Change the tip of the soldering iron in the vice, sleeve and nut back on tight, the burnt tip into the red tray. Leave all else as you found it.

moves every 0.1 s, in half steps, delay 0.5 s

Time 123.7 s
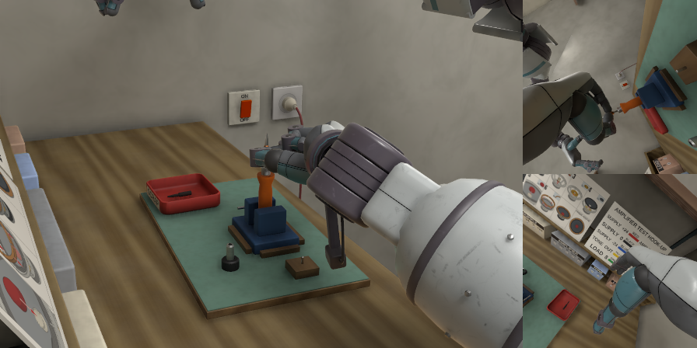C522 R458529512500600500416500445119t521486652i530630654m506630655e552434606 L500573468423516562438500422000t524453633i528433635m509444578e608588345

L500496500t500505500i499494500m500501506
L500490500t500508500i499491500m500500507
L500482500t500511501i499489500m500500507
L500474500t500509500i499490500m500500507
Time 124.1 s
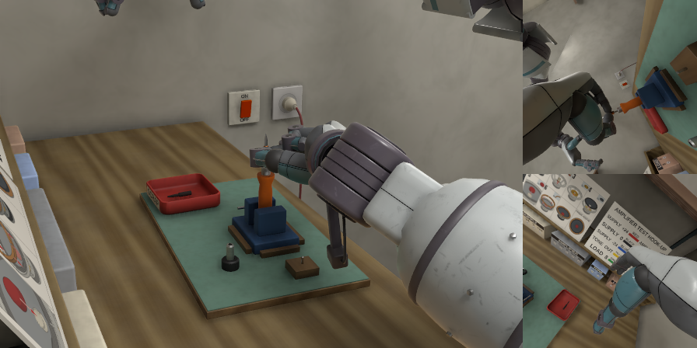C522 R458529512500600500416500445119t521486652i530630654m506630655e552434606 L500573468422516561438500421000t524454633i528432635m509444578e608588345

L500460500t500505500m500501506
L500450500m500501505e481472486
L500458500e483474487
L500474500e491486494
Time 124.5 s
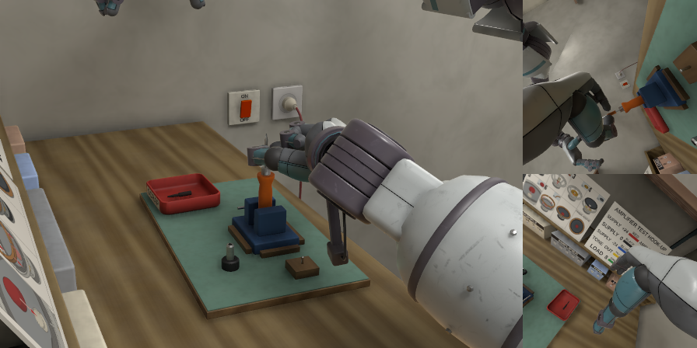C522 R458529512500600500416500445119t521486652i530630654m506630655e552434606 L500572468422516561438500421006t524461633i527424635m509444585e608587344

L500490500e496496499
hold
hold
L500500500
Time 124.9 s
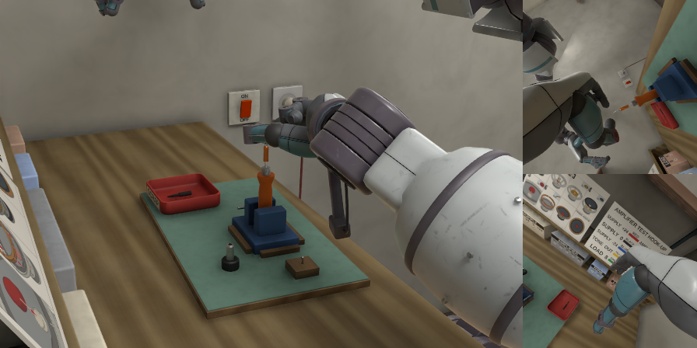C522 R458529512500600500416500445119t521486652i530630654m506630655e552434606 L500563468422516561439500421016t524468634i526416635m509446592e604583343

hold
Lt500503505i498495507
Lt500515515i496481517
Lt501531519i496465517
Lt498537512i498467509
Lt499528503i500476500
Lt498514499
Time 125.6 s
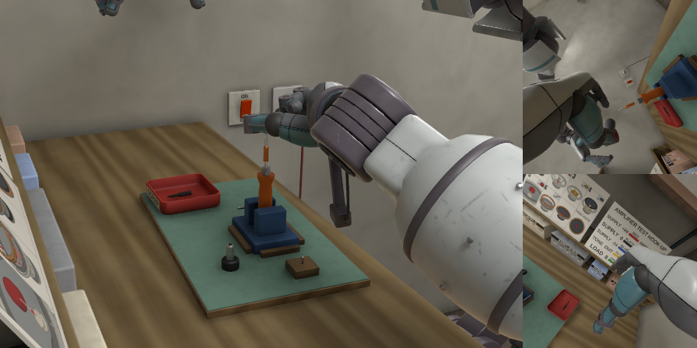C522 R458529512500600500416500445119t521486652i530630654m506630655e552434606 L500561468422516561438500421016t524468634i526416635m509446593e603581342

Lt498507499
hold
Lt499495501i500502501
L500498500t500490502i500505502
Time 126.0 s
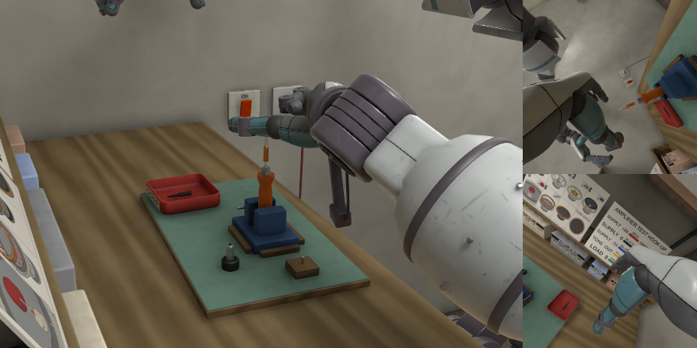C522 R458529512500600500416500445119t521486652i530630654m506630655e552434606 L500561468422516561438500421065t524498653i521381655m509446593e603581342

L500494500t500488501i500508502
L500486498t500489500i500510501
L499482496497498497500t500493500i500509500
L496476491494496489500i500508499
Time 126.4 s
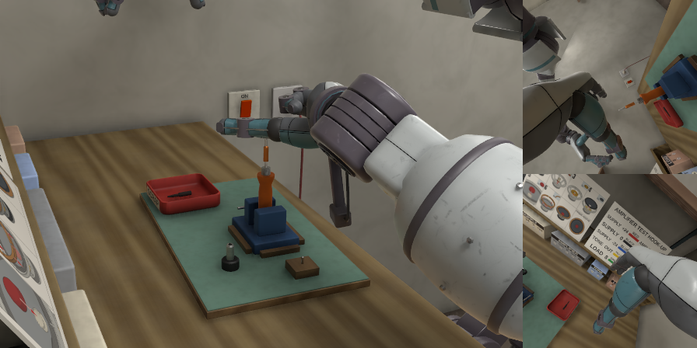C522 R458529512500600500416500445119t521486652i530630654m506630655e552434606 L500561468422516561438500421086t521514652i521370653m509446593e603581342

L492472483488494482500t500499498i500508499
L491476477487490478500t500495500i500509500
L488484474487488476500t500492500i500509500e478422466
L488492472487486476500t500490500i500510500
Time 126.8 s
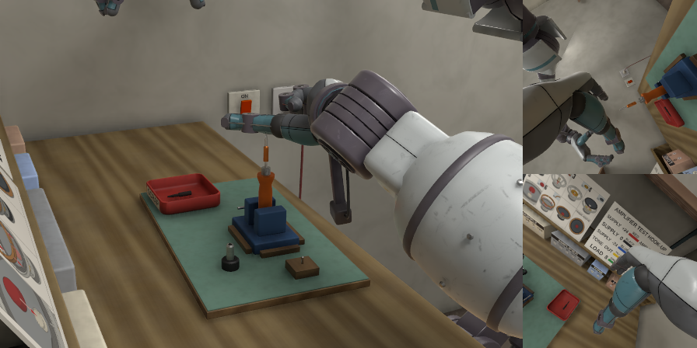C522 R458529512500600500416500445119t521486652i530630654m506630655e552434606 L500559468422516561438500421067t521501655i522381656m509446593e603581341

L488494472487486476500t500490500i500510500
L488496474489486476500t500490500i500511500
L486494472489484476500t500490500i501511500
L486496472489482476500t500491500i501511500
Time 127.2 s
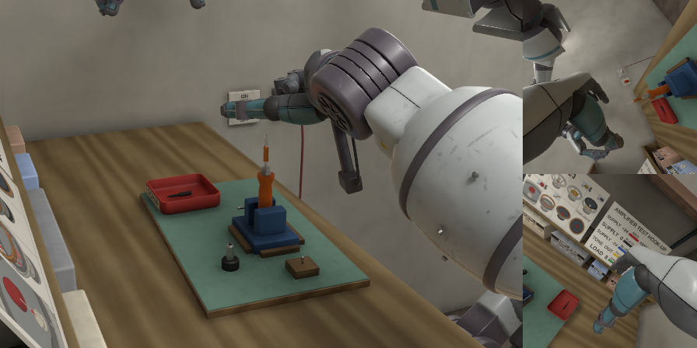C522 R458529512500600500416500445119t521486652i530630654m506630655e552433606 L499555464422529555443501418057t521496653i522392655m509446593e598569336

L486500472491480475500t500490500i500505500
L486504472491480475500t500490500i500505500
L486508474492480473500t500500499e485452495
L487514478494480473500t500497499i501508499m500500497
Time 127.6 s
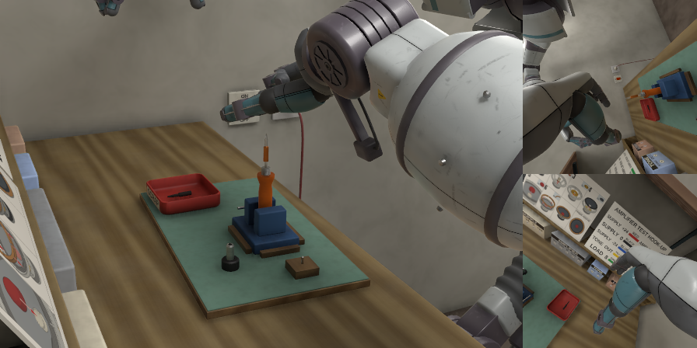C522 R458529512500600500416500445119t521486652i530630654m506630655e552434606 L497554458423545545451503413040t521485653i522403655m509446593e594555331

L490520482495478475500t500498500i500501500m500500501
L491524486495478475500m500500501
L492526490497478474500t500501500i500498500
L491528496498476474500t500497499i500503499m500500499
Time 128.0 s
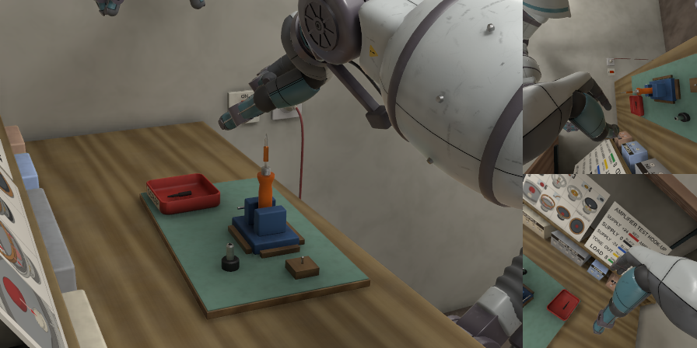C522 R458529512500600500416500445119t521486652i530630654m506630655e552434606 L494555451428563529466504406021t521471654i522414655m509446593e591544329

L491532498498476474500t500498500i500499500m499500500
L494530499500476473500
L496530501502476473500i500498501m500500501e481490508
L496532501503474475500e483492508
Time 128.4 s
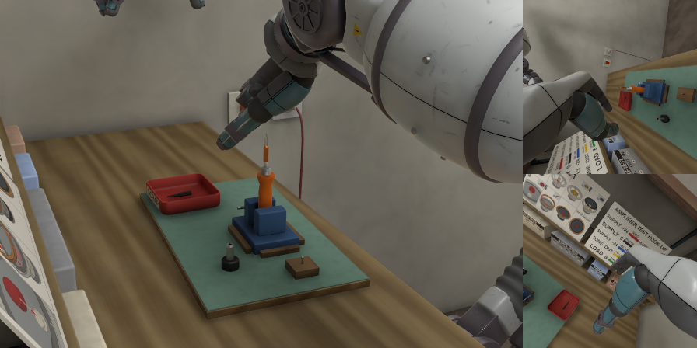C522 R458529512500600500416500445119t521486652i530630654m506630655e552433606 L492559446439578515482505402017t521469653i523418655m509446593e588537329

L494532501505474474500e484500510
L494532501507474474500
L494532499507474476500
L496534499509474476500
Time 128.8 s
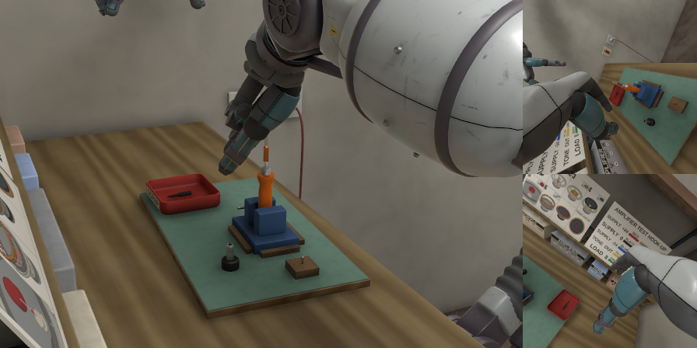C522 R458529512500600500416500445119t521486652i530630654m506630655e552433606 L491566445454588506501507400015t521467653i523418655m508446593e583535331

L496534499511474475500
L495534497511472477500
L495534497512474479500
L498534498509482486500e506518501
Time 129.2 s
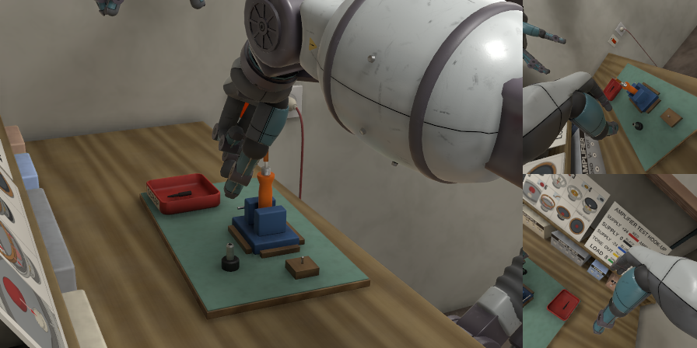C522 R458529512500600500416500445119t521486652i530630654m506630655e552434606 L490574445471596502522508403016t521467653i523417655m509446593e580535332

L498534500505490495500e506514501
L500528500
L500522500
L500514500
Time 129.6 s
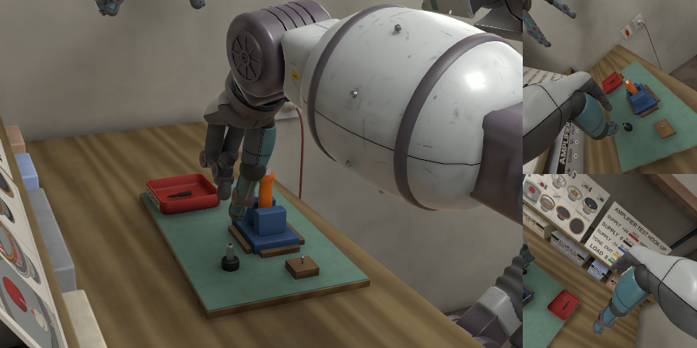C522 R458529512500600500416500445119t521486652i530630654m506630655e552434606 L490581445489599505543509410016t521467653i523417655m509446593e579539334

L500508500
hold
hold
hold
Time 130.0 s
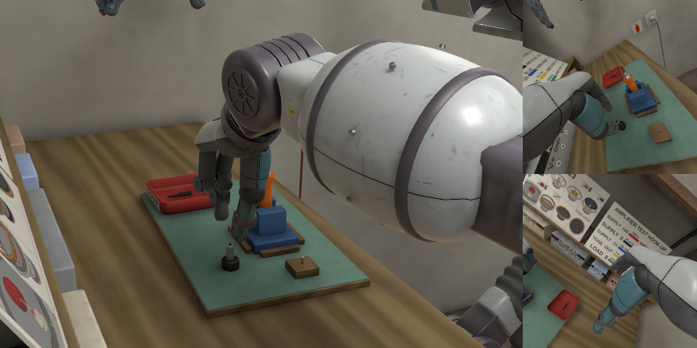C522 R458529512500600500416500445119t521486652i530630654m506630655e552433606 L490588445495599509552510415016t521467653i523417655m509446593e581542334

hold
hold
hold
hold
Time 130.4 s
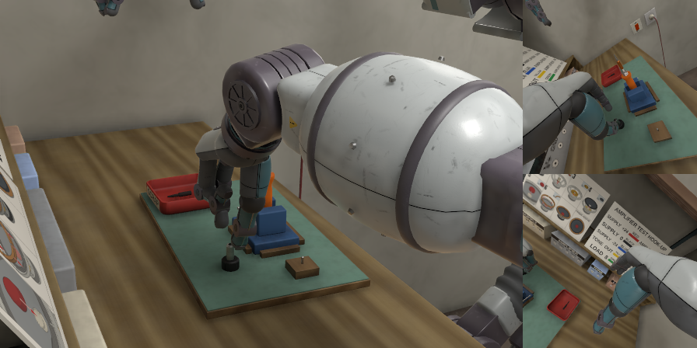C522 R458529512500600500416500445119t521486652i530630654m506630655e552433606 L490590445494599509551510415016t521467653i523417655m509446593e581544334

L500506500
L502516500
L502524498
L502526498
L503524497
L504520499t500498500i500503500
L502512500t500499500i500502500
L500508500t500496500i500505499m500500499
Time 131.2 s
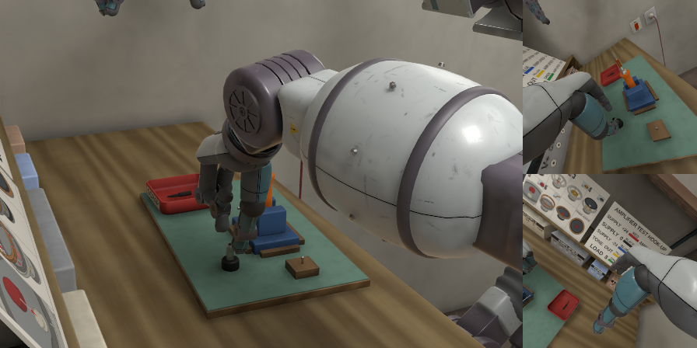C522 R458529512500600500416500445119t521486652i530630654m506630655e552433606 L490593445494599509551510415016t521467653i523417655m509446593e581545334

Lt500499500i500502500m500500499
Lm499500500
Lt500496499i501505499m500500499
Lt499499500i500502500m500500501
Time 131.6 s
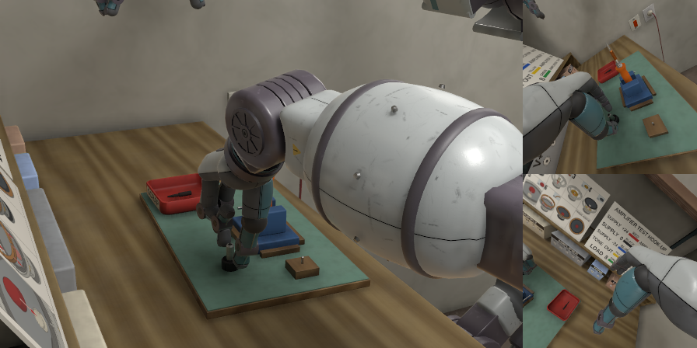C522 R458529512500600500416500445119t521486652i530630654m506630655e552433606 L491597444494599509551510415014t522466653i523418655m509446593e582548334

Lt499496500i500504500
Li500503500m500500501
Lt500496500i500505500
Lt501496500i501505500
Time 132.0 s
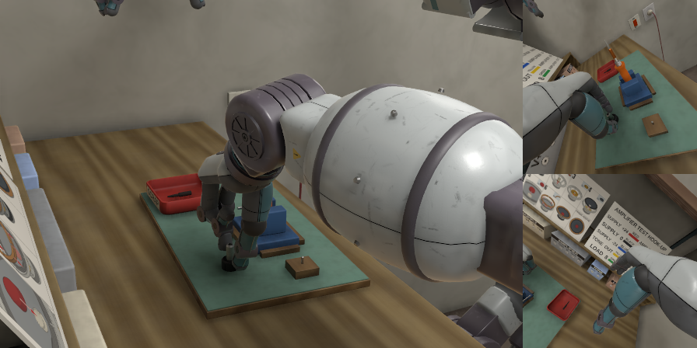C522 R458529512500600500416500445119t521486652i530630654m506630655e552433606 L490598444494599509551510415011t522465653i523421655m508446592e583548334

Lt500496500i500505500
Lt500496500i501505500
Lt500499500i500502500
Lt501498499i501503498m500500499
